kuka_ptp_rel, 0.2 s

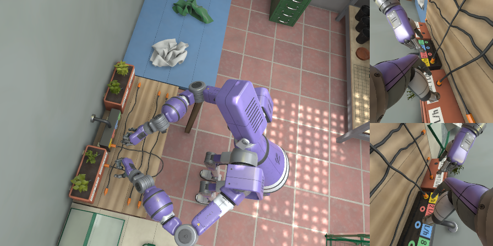R joints 83 22 -65 96 22 -53 -20, 635 22 100, 74 -19 -64, 26 97 1, 40, tips 15 9 125, 15 85 125, 6 43 74, -10 40 66. L joints 93 58 -77 101 49 -27 -33, 634 201 99, 74 19 -65, -25 97 0, 36, tips 15 -11 124, 15 -82 125, 6 -43 74, -10 -40 66. Torso joints 396. Base. Camera 417 487 1541, -4 -39 -92, -97 -21 13

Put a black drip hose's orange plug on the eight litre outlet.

R: PTP_REL {A1 -2.47, A2 2.03, A3 2.18, A4 5.12, A5 -6.05, A6 -8.12, A7 6.22}
L: PTP_REL {A1 -4.56, A2 -0.04, A3 5.37, A4 4.57, A5 -12.11, A6 -8.79, A7 13.08}
L: GRIP(36.0)
